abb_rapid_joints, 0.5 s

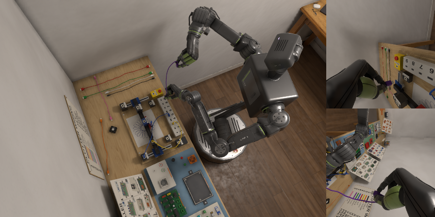R joints 110 38 -59 90 106 -73 -59, 504 -83 534, 74 20 -64, -25 97 1, 1, tips 16 36 125, 16 58 126, 7 45 65, -10 42 58, -21 41 53. L joints 70 16 -70 97 48 -59 -39, 551 -84 190, 74 -1 -67, 13 98 14, 0, tips 16 -40 125, 17 -52 126, 7 -43 68, -10 -41 60, -21 -41 55. Torso joints 464. Base. Camera 705 488 1424, -9 -37 -92, -99 17 3
T_ROB_R: MoveAbsJ [109.8,38.2,-58.6,89.7,106.0,-72.6,-59.3], vmax, fine, tool0;
T_ROB_R: g_MoveTo 0.8;
T_ROB_R: Set_thumb [16.0,35.7,124.7];
T_ROB_R: Set_index [15.7,58.3,126.0];
T_ROB_R: Set_middle [6.8,44.8,64.8];
T_ROB_R: Set_ring [-9.7,41.7,58.3];
T_ROB_R: Set_little [-21.4,41.4,52.7];
T_ROB_L: MoveAbsJ [69.9,15.7,-69.5,96.7,48.3,-59.2,-39.2], vmax, fine, tool0;
T_ROB_L: g_MoveTo 0.0;
T_ROB_L: Set_thumb [15.8,-40.4,124.7];
T_ROB_L: Set_index [17.2,-51.9,125.7];
T_ROB_L: Set_middle [6.7,-43.2,68.0];
T_ROB_L: Set_ring [-9.6,-40.8,60.3];
T_ROB_L: Set_little [-21.2,-40.5,54.6];
Set_torso [463.5];
Set_base [0.0,0.0,0.0];

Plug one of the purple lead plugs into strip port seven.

T_ROB_R: MoveAbsJ [102.6,42.7,-60.7,101.5,101.7,-65.1,-55.6], vmax, fine, tool0;
T_ROB_R: g_MoveTo 0.1;
T_ROB_R: Set_thumb [16.1,43.5,122.6];
T_ROB_R: Set_index [16.8,50.7,123.7];
T_ROB_R: Set_middle [6.7,44.8,64.9];
T_ROB_R: Set_ring [-9.8,41.7,58.2];
T_ROB_R: Set_little [-21.8,41.4,52.0];
T_ROB_L: MoveAbsJ [58.3,12.9,-69.3,98.8,22.4,-64.1,-13.4], vmax, fine, tool0;
T_ROB_L: Set_thumb [15.6,-46.2,122.9];
T_ROB_L: Set_index [17.9,-46.3,123.9];
T_ROB_L: Set_middle [6.6,-43.3,68.5];
T_ROB_L: Set_ring [-9.7,-41.0,60.2];
T_ROB_L: Set_little [-20.9,-40.5,54.5];
Set_torso [464.6];
